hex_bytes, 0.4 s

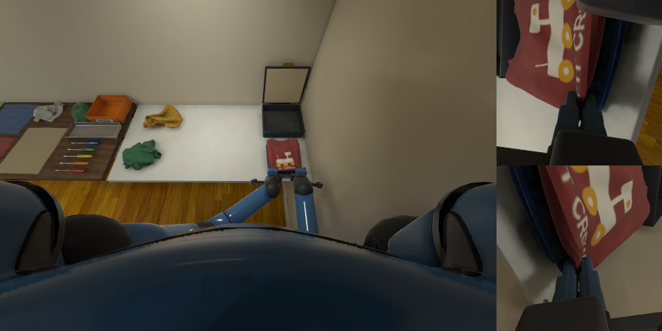R 273 817 389, 18 66 73, 0 -75 67, 7. L 137 818 389, 18 67 72, -1 74 -67, 8. Base. Head 0 63. Camera 881, 0 89 45, 100 0 0

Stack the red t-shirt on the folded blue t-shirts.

80284A80C8128007FFB417FD7B7802800800800B4A800800800800800
